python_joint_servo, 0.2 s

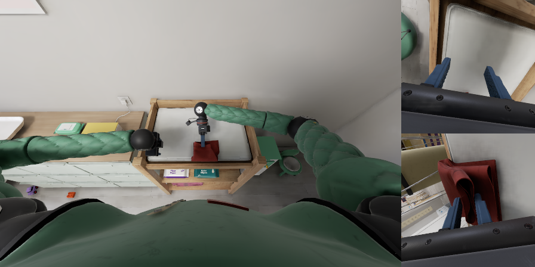R joints 54 28 -84 98 98 -101 -21, 532 -13 942, -71 -4 -71, 71 3 -71, 25. L joints 49 63 -86 142 32 -81 173, 476 229 1011, 34 0 -94, 94 1 34, 65. Torso joints 912. Base. Head 0 56. Camera 134 3 1659, 55 0 -83, 0 -100 0
right.servo_j([0.941, 0.482, -1.466, 1.702, 1.711, -1.762, -0.370])
right.gripper.move(0.025)
left.servo_j([0.852, 1.101, -1.505, 2.476, 0.560, -1.421, 3.022])
left.gripper.move(0.065)
torso.move(0.912)
base.move(0.000, 0.000, 0.000)
head.move(-0.003, 0.977)

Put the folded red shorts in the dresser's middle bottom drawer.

right.servo_j([0.947, 0.476, -1.462, 1.680, 1.713, -1.770, -0.385])
